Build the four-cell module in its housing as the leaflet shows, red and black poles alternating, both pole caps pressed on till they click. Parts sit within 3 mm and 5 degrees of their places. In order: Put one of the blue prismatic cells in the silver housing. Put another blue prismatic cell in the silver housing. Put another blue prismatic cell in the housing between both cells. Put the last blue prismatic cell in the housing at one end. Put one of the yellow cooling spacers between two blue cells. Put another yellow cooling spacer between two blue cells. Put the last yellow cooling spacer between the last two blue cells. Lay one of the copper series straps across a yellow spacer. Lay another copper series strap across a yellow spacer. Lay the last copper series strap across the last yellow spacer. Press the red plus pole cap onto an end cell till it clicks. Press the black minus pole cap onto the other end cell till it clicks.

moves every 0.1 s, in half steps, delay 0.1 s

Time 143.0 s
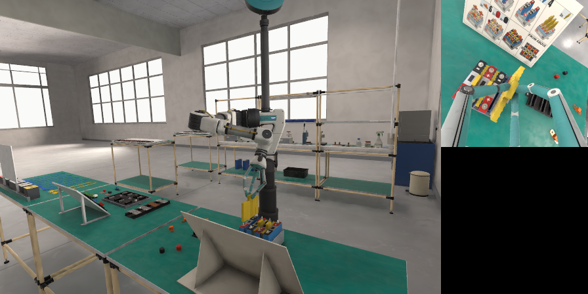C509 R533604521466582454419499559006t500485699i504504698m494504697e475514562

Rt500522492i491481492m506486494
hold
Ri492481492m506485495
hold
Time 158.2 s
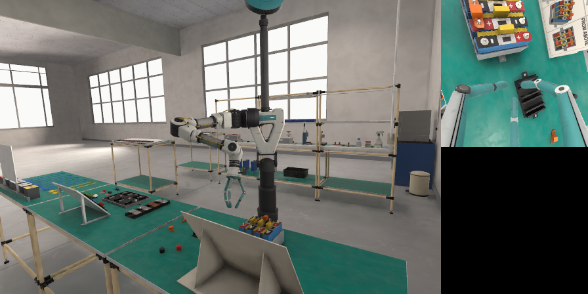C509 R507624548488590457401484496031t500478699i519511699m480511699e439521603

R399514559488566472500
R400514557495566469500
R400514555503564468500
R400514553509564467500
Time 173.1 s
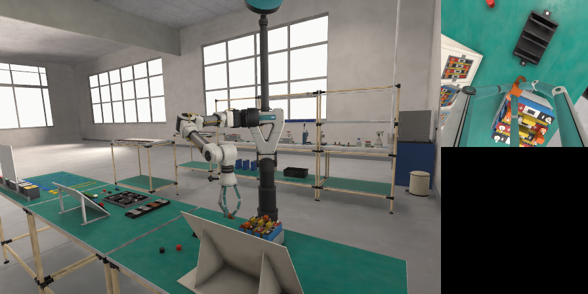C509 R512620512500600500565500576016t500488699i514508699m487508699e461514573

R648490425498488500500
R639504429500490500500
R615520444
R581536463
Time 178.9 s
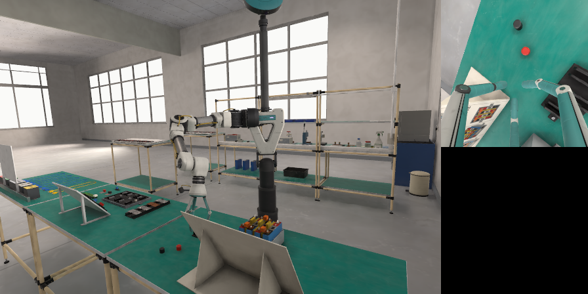C509 R462634506493597478559522578034t500477700i520512699m479512699e443519594

R410540506540498488500
R430544509
R456536509509500497500
hold
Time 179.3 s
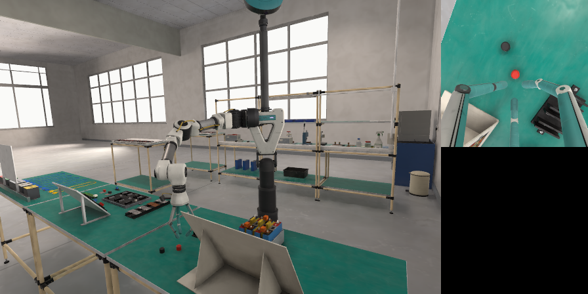C509 R448641508500600500559500581034t500477700i520512699m479512699e449527588

R491506505
hold
hold
hold
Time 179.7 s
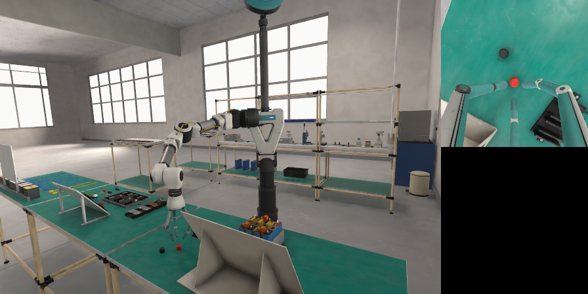C509 R446643508500600500559500580034t500477700i520512699m479512699e449528588

R504516503
R504534503
R504550503
R504552501t500503500i498498500m502499500
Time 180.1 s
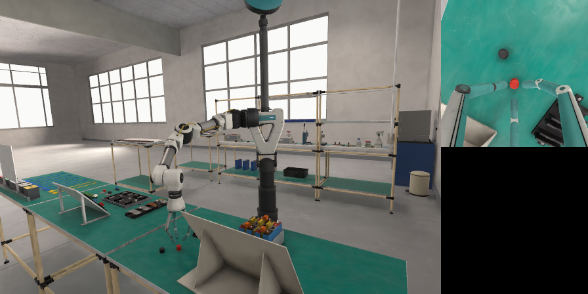C509 R446648508500600500559500580034t500477700i520512699m479512699e450531587

R502546502t500505500i496497500m504498500
R502536502t500505500
R504522503t500505500i496498500m504498500
Rt500505500i496498500m504498500
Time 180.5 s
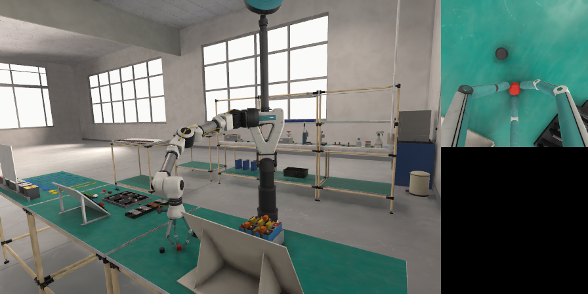C509 R446655508500600500559500580022t500484700i516509699m484509699e452535585

Rt500505500i496498500
Rt500501500i499500500m504498500
Rt500503499i496498499m503498499
Rt500507497i491495496m508495497
R502496502t500506498i493496498m505497498
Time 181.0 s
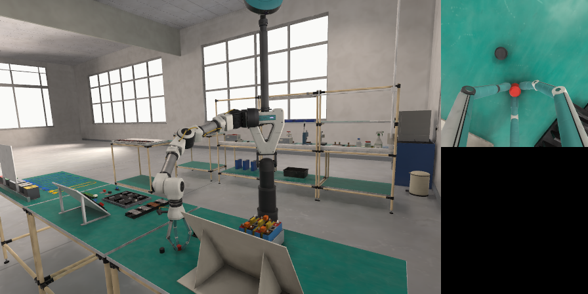C509 R446655508500600500559500580019t500485700i515508700m486508699e453535585

R502494502i494496498
R504478503t500504499
R506454503m506497498
R524426504
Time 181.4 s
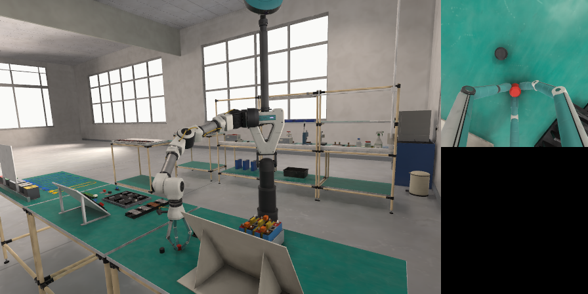C509 R446654508500600500559500580018t500486699i514508699m486508699e452534586

R554402507
R590396507t500505499i493496498
R622400510500502500500e490432498
R644414511t500506498i492495497m507496497e502440486
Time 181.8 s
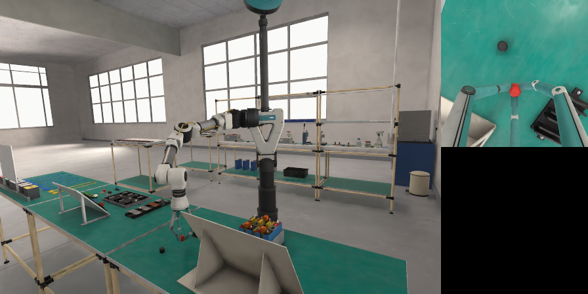C509 R457638509500600499560501580018t500486699i514508700m486508699e448523589

R658426514502502500500i491495497e512454478
R664438512502502500500t500506498i491494497e521464469
R666446513
R668452513502504498500
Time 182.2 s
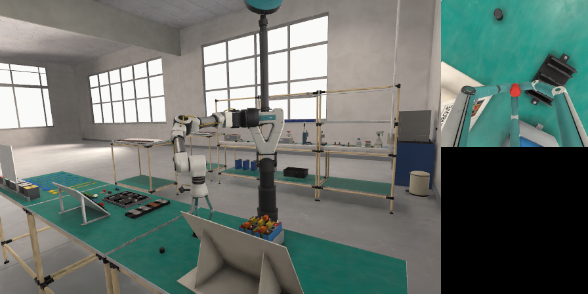C509 R479628510499600499561501580018t500486699i514508700m487508699e450516584

R670458513
R672464514
R672468514500502500500e563484435
R672474512500502500500e572486433
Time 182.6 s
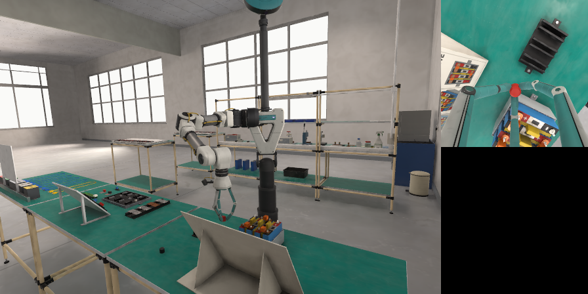C509 R506622512500600500562500579018t500486699i514508700m487508699e458512575

R674478512e580486432
R674484514500502498500e590492432
R674488514500502498500
R670494515
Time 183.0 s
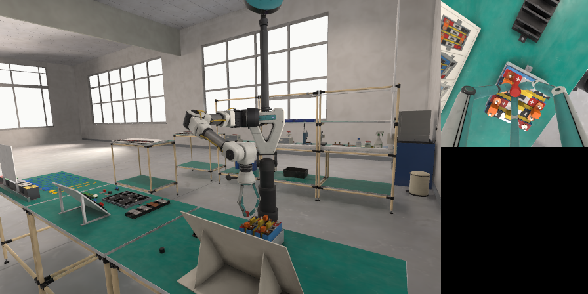C509 R534619513500600500563500578018t500486699i514508700m487508699e473510563

R662502514500502500500
R636516512
R600530508
R560532506
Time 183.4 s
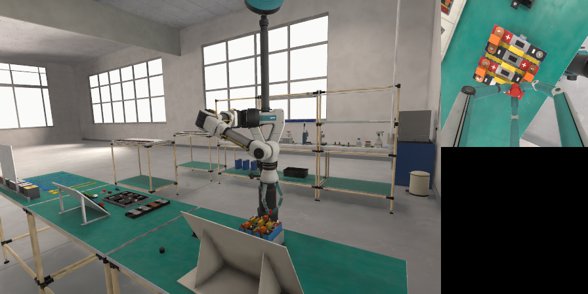C509 R558620515499600500563500577018t500486699i514508700m487508699e489512555

R528522504
R510510504
hold
Ri490495496m507496498
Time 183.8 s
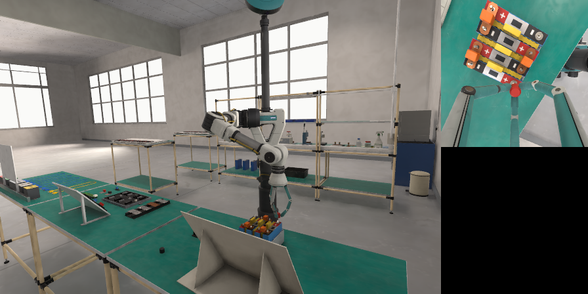C509 R563624515500600500564500577018t500486699i514508700m487508699e492515554

hold
hold
R500504498
R499508496
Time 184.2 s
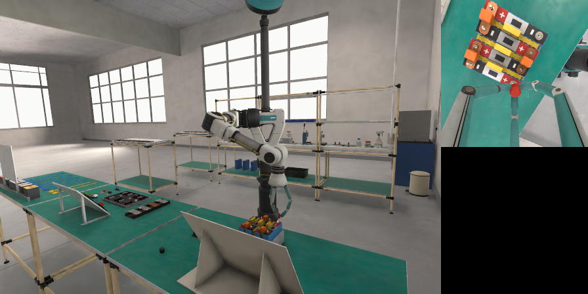C509 R563624515500600500563500577018t500486699i514508699m486508699e492515554

R499514496
R500516498
R502516500
R502516500
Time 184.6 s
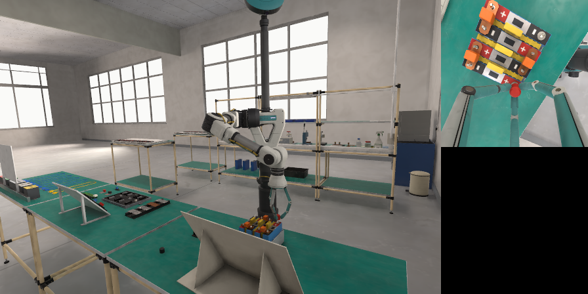C509 R563627515500600500563500577018t500486699i514508699m486508699e492517553

R502516502
R502514502
R502510502i492494497m508496497
hold
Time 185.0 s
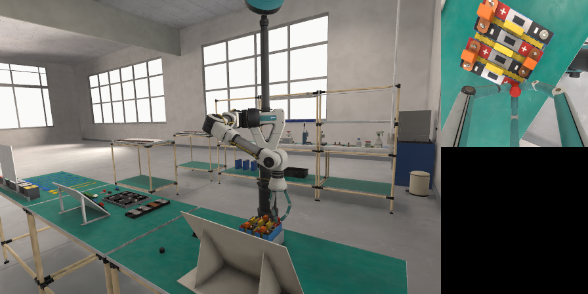C509 R563630515500600500563500577018t500486699i514508699m486508699e493518553

hold
hold
Rt500512496i484490494m515492495
Rt500520492i473484488m525486489
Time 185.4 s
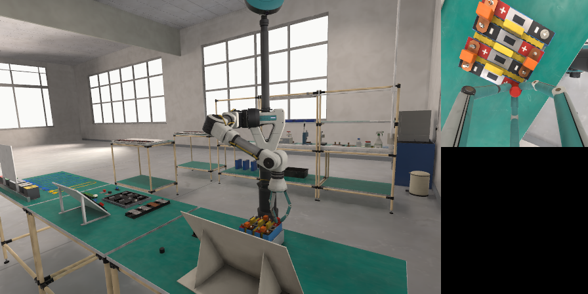C509 R563630514500600500563500577017t500486699i514508699m487508699e493518553

R502502502t500523491i469482485m529484487
R502504502
R504508503i469481485
R504510503m528485487
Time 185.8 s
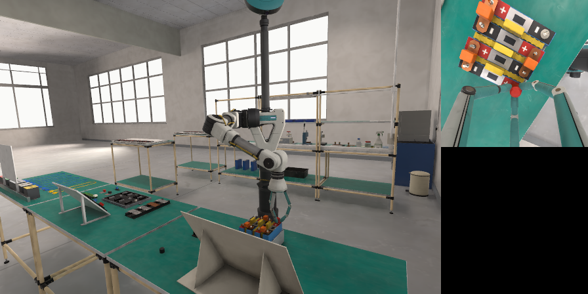C509 R563630514500600500563500577015t500488698i514508699m488507698e493518553

R502512502
R502514502
hold
R501514504
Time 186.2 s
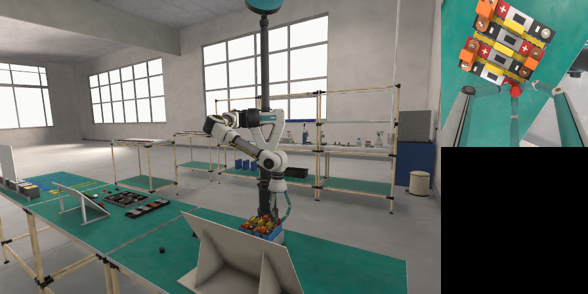C509 R563630514500600500563500577015t500488698i514508699m488507698e493519553

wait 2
R501508504
R501502504
R501498504
R501494504
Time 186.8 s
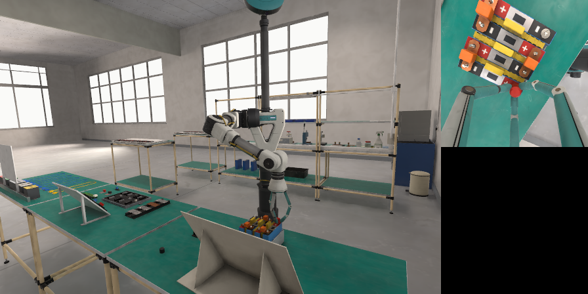C509 R563630514500600500563500577015t500488698i514508699m488507698e493519553

R501494504
R501492504
Rm529487487
hold
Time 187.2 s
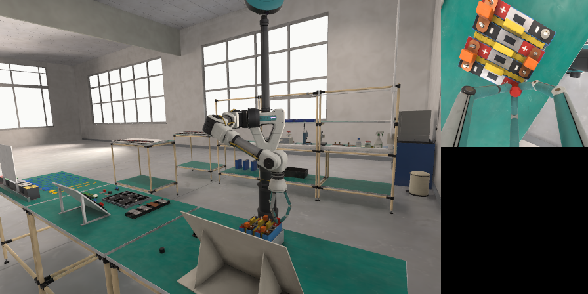C509 R563630514500600500563500577015t500488698i514508699m488507698e493518553

hold
Rt500511496i484490493m515493494
Rt500499500i500500501m500499500
Ri501500500m499500500
Rt500499500i501501500m499501500
Rt500499499i501501499m499501499
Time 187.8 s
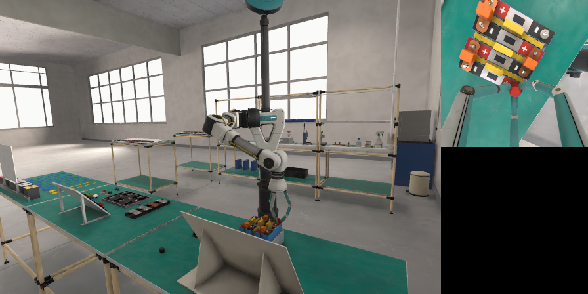C509 R563630514500600500563500577020t500485699i515508700m485508699e493518553

R504498503t500498500i502501500
Rt500493500i505503500m495503500
Rt500493501m495503501
Rm497502501
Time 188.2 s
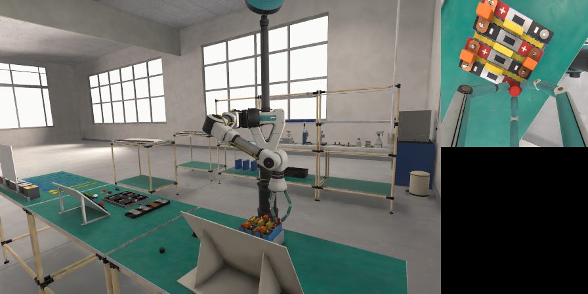C509 R563630515500600500563500577031t500479699i519511699m481511699e493518553

hold
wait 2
R502476502494500499500m499501500
R501454504488500496500
R499438508469498491500
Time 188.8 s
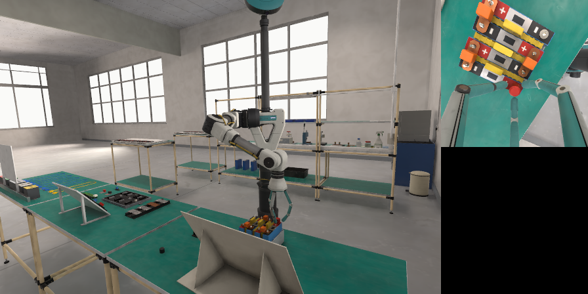C509 R563627514500600498563501577034t500477699i520512699m480512699e492516554

R496438512451498488500
R495442517436496483500
R497446520428494482500
R501448518428494480500
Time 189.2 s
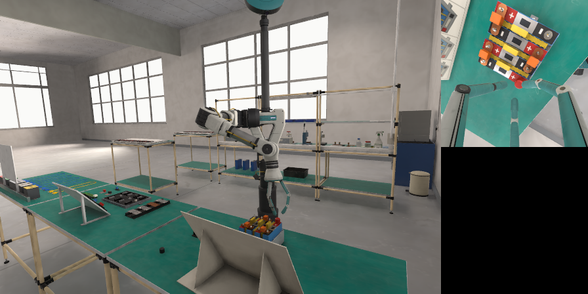C509 R562617514509592463563524574034t500477699i520512699m479512699e482506559

R503450517432494481500
R504452511446496485500e455512525
R505456507459498489500e467512519
R506468503475498494500e482508511
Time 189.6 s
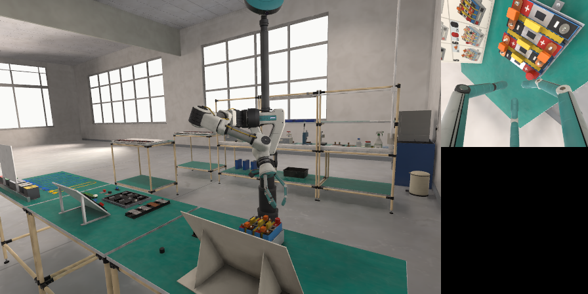C509 R563609514517578440563538567034t500477699i520512699m479512699e474507563

Re487502508
hold
hold
hold
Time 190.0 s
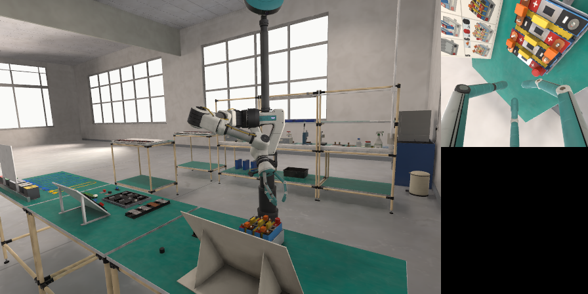C509 R563607514519574436564541566034t500477699i520512699m479512699e473507563

hold
B504502500
B516507501
B530512502
B539515502
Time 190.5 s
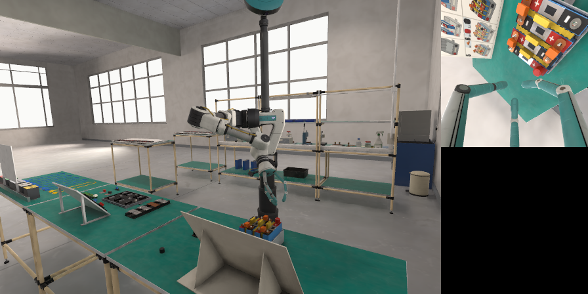C509 R564606511519574435564541565034t500477699i520512699m479512699e476507557

B539515502
B529511502
B514505501
hold
